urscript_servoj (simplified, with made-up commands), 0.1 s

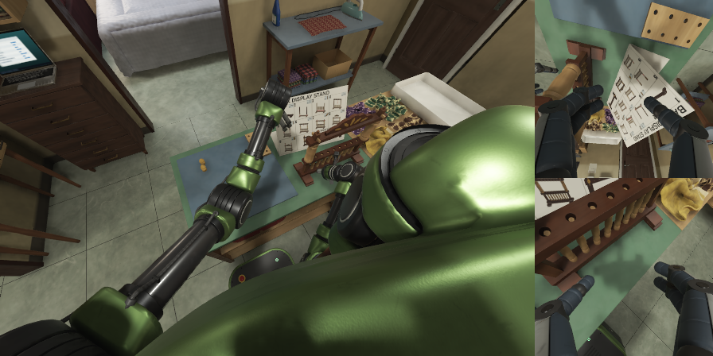R joints 53 -18 131 31 -89 68, 339 -490 140, 28 -54 -79, -64 -72 27, 83, tips 0 -50 145, 12 50 147, -12 50 147. L joints -49 49 67 -23 -75 -119, 587 -334 303, 7 -39 -92, 99 12 3, 56, tips 0 37 145, 12 -36 146, -12 -36 147. Torso joints 665. Base. Head -26 61. Camera 92 -31 853, 43 -21 -88, -43 -90 0
right: servoj([0.9195, -0.3226, 2.2912, 0.5498, -1.5565, 1.1911])
right: rq_move(87)
right: set_thumb([0.000, -0.050, 0.145])
right: set_index([0.012, 0.050, 0.147])
right: set_middle([-0.012, 0.050, 0.147])
left: servoj([-0.8478, 0.8609, 1.1650, -0.3980, -1.3097, -2.0705])
left: rq_move(142)
left: set_thumb([0.000, 0.037, 0.145])
left: set_index([0.012, -0.036, 0.146])
left: set_middle([-0.012, -0.036, 0.147])
set_torso([0.665])
set_base([0.000, 0.000, 0.0000])
set_head([-0.4489, 1.0668])

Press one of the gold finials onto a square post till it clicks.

right: set_thumb([0.000, -0.051, 0.146])
left: servoj([-0.7670, 0.7996, 1.2036, -0.4291, -1.3825, -2.0804])
left: set_index([0.012, -0.036, 0.147])
set_base([0.000, 0.000, -0.0003])
set_head([-0.4472, 1.0668])
